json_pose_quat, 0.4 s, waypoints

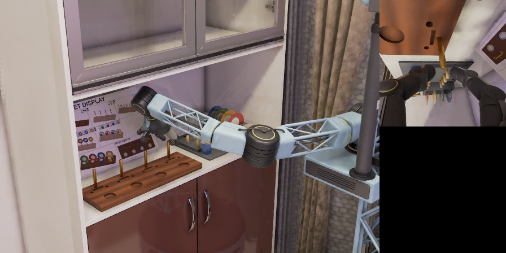R 646 534 117, 26 -53 -80, 96 24 16, 23, tips 0 -24 176, 30 124 157, 0 22 178, -30 124 157. Camera -949 1700 970, 72 -58 -37, -63 -77 -1
{"arm": {"position": [0.646, 0.534, 0.117], "rotation": [0.286, 0.603, 0.734, -0.129], "gripper": 0.023, "thumb": [0.000, -0.024, 0.176], "index": [0.030, 0.124, 0.157], "middle": [0.000, 0.022, 0.178], "ring": [-0.030, 0.124, 0.157]}}

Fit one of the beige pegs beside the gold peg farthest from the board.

{"arm": {"position": [0.654, 0.490, 0.118], "rotation": [0.231, 0.664, 0.711, -0.019], "gripper": 0.020, "thumb": [0.000, -0.022, 0.175], "index": [0.030, 0.125, 0.157], "middle": [0.000, 0.020, 0.178], "ring": [-0.030, 0.124, 0.158]}}
